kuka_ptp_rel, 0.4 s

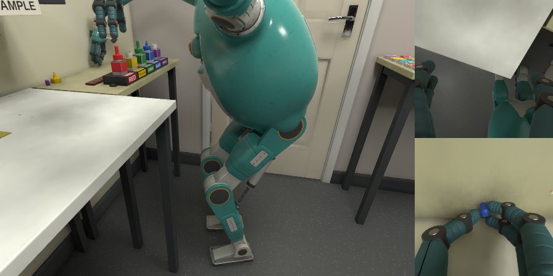R joints -40 144 42 74 -54 50 115, 611 -406 828, 22 0 -97, 20 98 5, 6, tips 0 -12 145, 12 13 146, -12 9 146. L joints 140 94 -79 129 -57 98 -22, 358 240 1015, 0 0 -100, 0 -100 0, 126, tips 0 75 145, 12 -74 147, -12 -74 147. Torso joints 365. Base. Camera 210 879 1056, -9 -88 -46, -100 10 1

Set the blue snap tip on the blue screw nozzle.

R: PTP_REL {A1 10.13, A2 -9.20, A3 -0.69, A4 12.81, A5 -4.94, A6 6.07, A7 -12.44}
R: GRIP(2.4)
